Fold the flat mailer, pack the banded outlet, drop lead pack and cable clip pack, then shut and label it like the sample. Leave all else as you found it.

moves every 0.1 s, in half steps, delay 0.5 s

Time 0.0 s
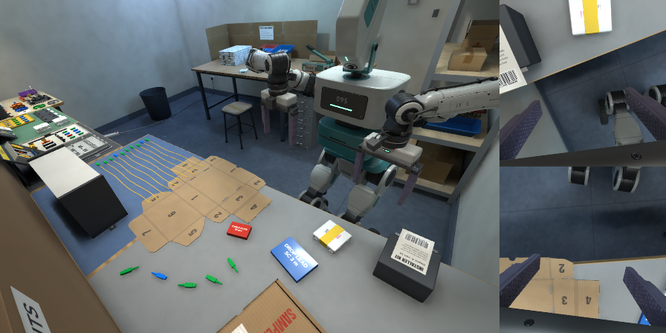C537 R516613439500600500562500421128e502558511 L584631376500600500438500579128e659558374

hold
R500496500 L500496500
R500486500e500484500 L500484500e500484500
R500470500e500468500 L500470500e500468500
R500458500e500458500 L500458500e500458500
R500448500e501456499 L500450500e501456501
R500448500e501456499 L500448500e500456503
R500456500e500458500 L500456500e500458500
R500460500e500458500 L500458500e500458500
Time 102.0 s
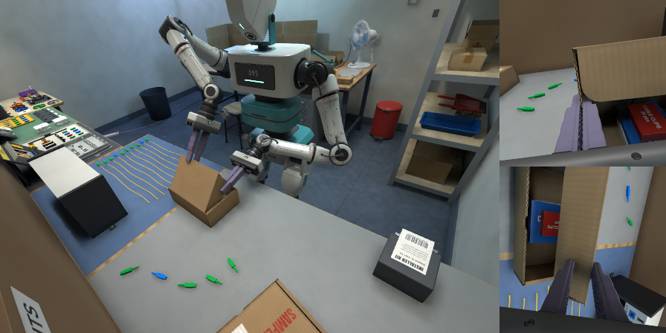C537 R430623425458577452449436442027e424522503 L458638397437522425423498564002e573634433

R494504499500502500494
hold
hold
hold
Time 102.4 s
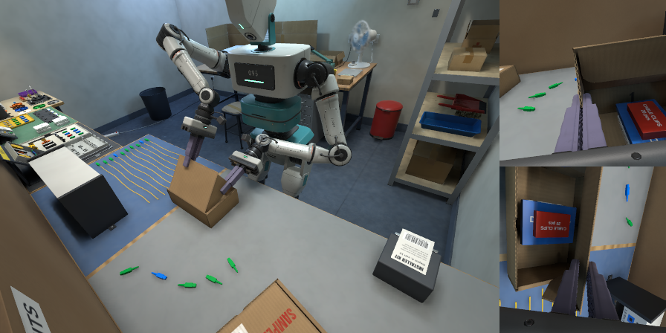C537 R427624421458578453449437441012e419527502 L458638397438523425423499563002e573634433

hold
hold
hold
hold
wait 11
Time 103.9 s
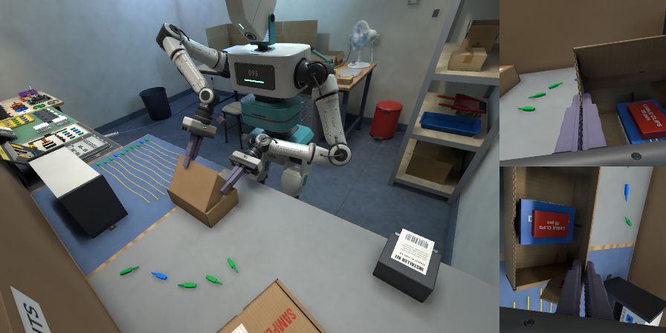C537 R427624421458577453450437441007e419527501 L458638397438523425423499563002e573634433

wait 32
R500510500503500495519
R506512501510496490528 L500500503501502502514
R514512504519496482500
R518508509524500478500 L501498502
R512500506516500485500 L509496505500502500500
R508502504505500493500 L520494512497502497500
R507508502503500495500 L534490529496506495500e535488495
R511514501508500491504 L547486542493508495500e549482494
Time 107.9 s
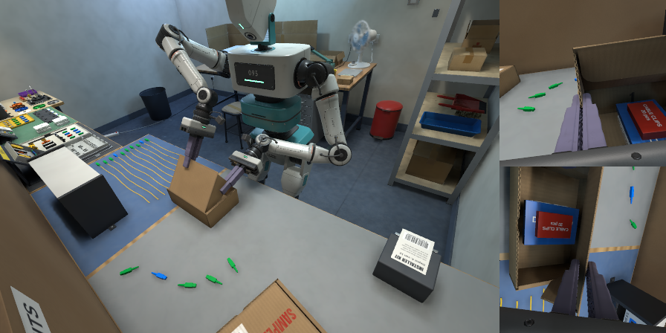C537 R428625421462582456448442437023e419528502 L458638398438523425423499563002e573634433

R517524499511500491500 L552484543493510495500
R520532499511500491509 L549486538495510494500
R523536500509500492500 L530492522
R522536498505500493505 L509498508499502498500
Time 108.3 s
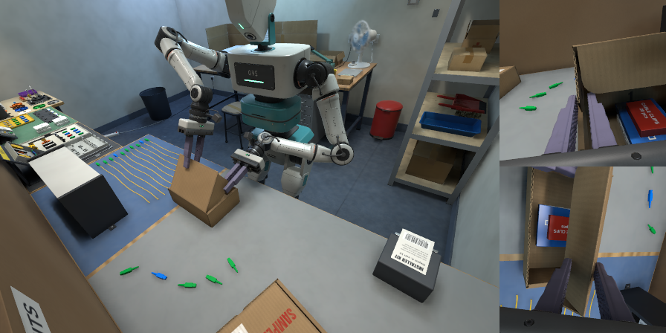C537 R430626422470588464443453432035e417529502 L461637400437523426424500565016e575634433

R516536497503500495500 L500500500
R512534498503500497506
R507532499
R503530500502498499506
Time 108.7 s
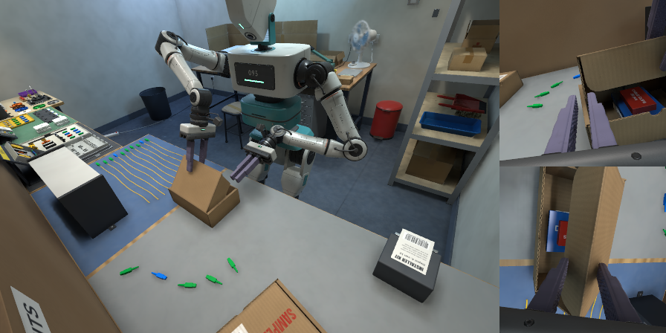C537 R434630422475593471440462429045e417533500 L472634409433523430429506570016e586629432

R502528506503500497500
R505524509505500496492e501510494
R507518512505500496500e500504497
R510510515506500495527e498502501
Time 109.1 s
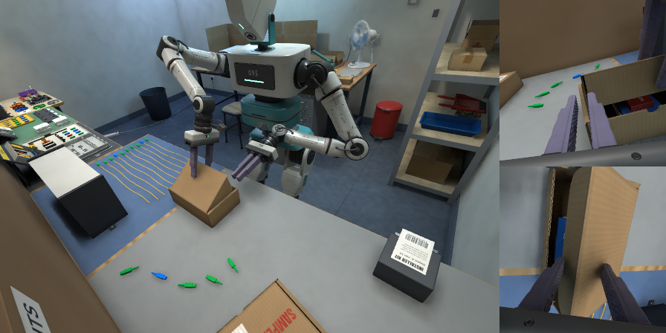C537 R437637422477594473440465428057e418537496 L472634409432523430429507570016e588629432

R512506518516500487500
R514506517525500480500
R510514512528500477500
R505524506528500477500
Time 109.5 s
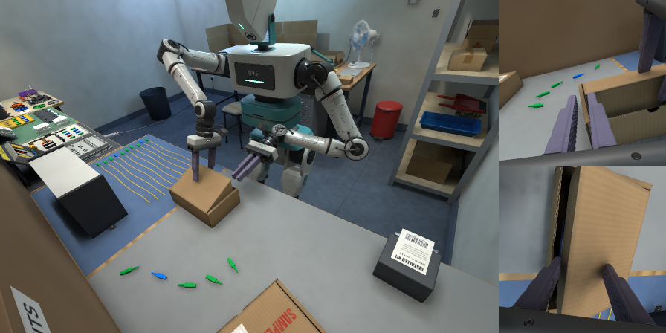C537 R438642423479594475440467427064e418539495 L472634409433523430429507570016e588629432

R500524500522500482500
R501522502514500489500
R500514503508500494500
hold
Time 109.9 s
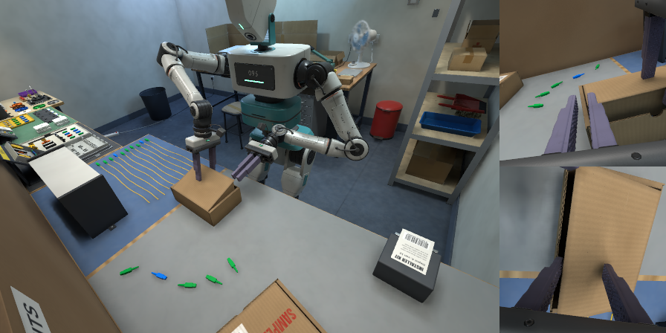C537 R441643426489598486437482424072e416541495 L472633409432523430429507570016e588629432

hold
R498478504496500498460 L531500478
R495448504489500496460 L564498456
R481426492479498494460 L590496440496502495500e601390462
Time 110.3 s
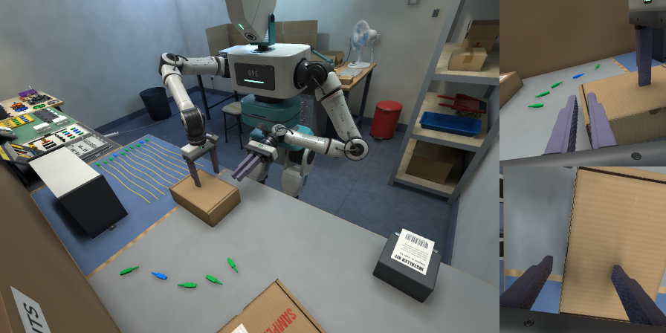C537 R441646427500600499436499423091e415550492 L472634409433523430429507570016e588629432

R465426479470498491460 L604496431488506489500e607352460
R446444462466498489460 L609498425482510481500e598322465
R434464450466498489462 L611496424476514473514
R434476450470498491500 L612496422473514470500
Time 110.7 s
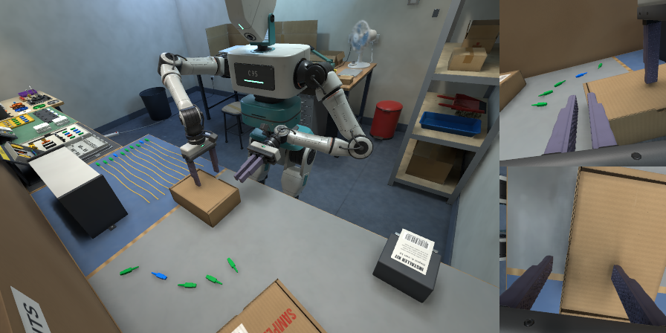C537 R441643427501600497436498423089e414550493 L476634406433523430429507570016e591627431

R446484459477498493500 L612498422471514470500
R471492477486498496500 L612496422472516471500
L613496424473516470500
L618496433473514470500
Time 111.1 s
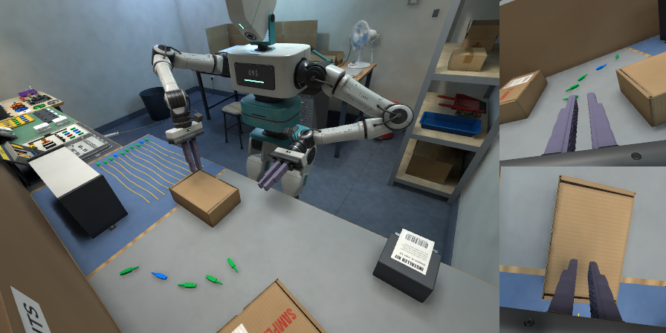C537 R432630421508596475437485424007e405544506 L499633391431523432435521573016e613596423

R500500500 L621496443472514471500
L625494458472514471500
L630494470472514471500
L632494476472516471500
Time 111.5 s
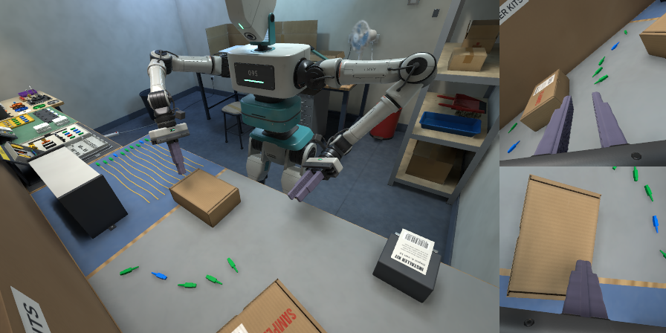C537 R423627414513591462437478426000e400549512 L523632374428525436452549573030e617558422

L632496478472516471500
L630496477472514471500
L629498475472514471500
L627508469473514470500
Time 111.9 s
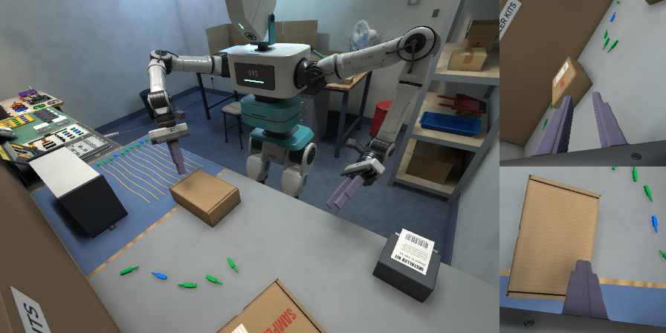C537 R423627414512591461437477426000e399549512 L550631363426528439474572564030e614541424

L623522465475514472500
L604528463476512476500
L578528466479510481500
L544518478488504489500
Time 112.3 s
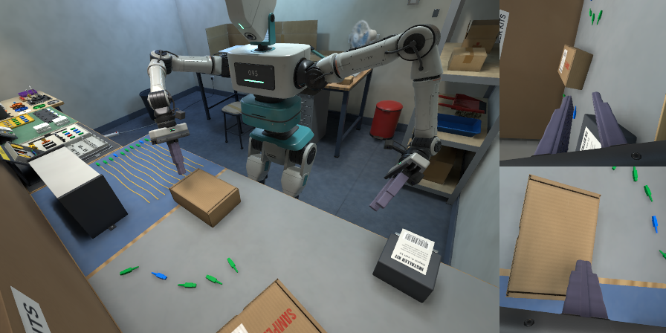C537 R423627414512591461437477426000e399549512 L579630359426532441499587549030e612539424

hold
hold
hold
hold
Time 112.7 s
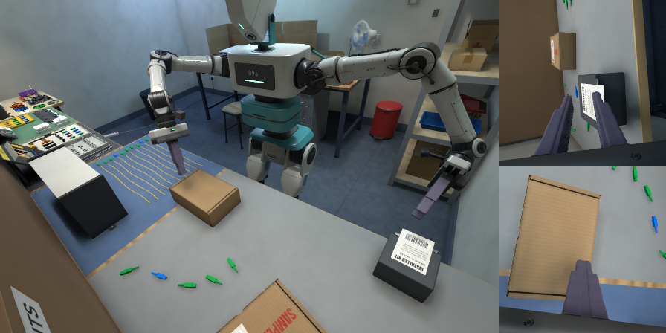C537 R423627414512591461437477426000e399549512 L604634352426536444522592532030e616551423

hold
L502500499
hold
hold
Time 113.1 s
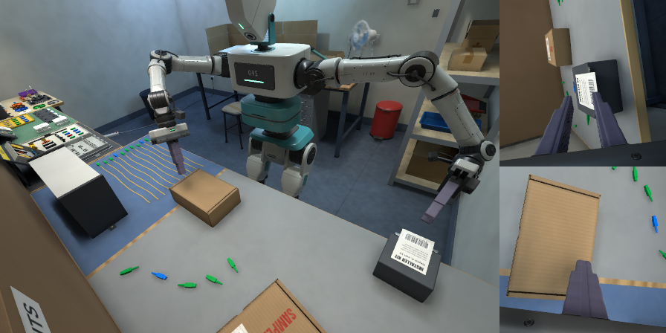C537 R423627414512591461437477426000e399549512 L607635350426537443525593528030e617557422

hold
L492524499489500509500
L483546495480502516500
L480550488478502520500
L478534479479500519500
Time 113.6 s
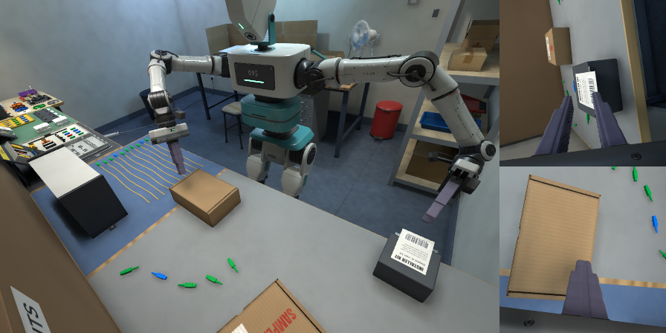C537 R423627414512591461437477426000e399549512 L607635350427537443525593528030e617557422

L473520473484498513500
L473508470492498506500
L479502474
L485502481500500500470
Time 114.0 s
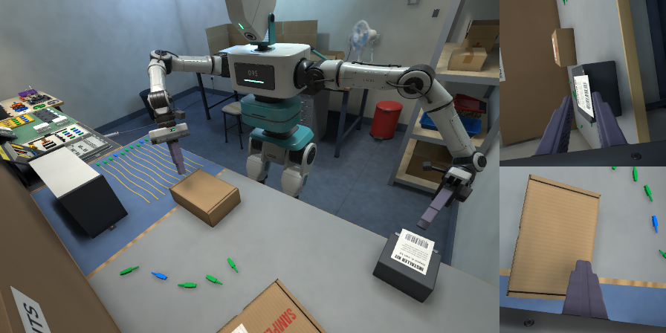C537 R423627414512591461437477426000e399549512 L605642349423526441518597519030e619566423

L492500491
hold
hold
hold
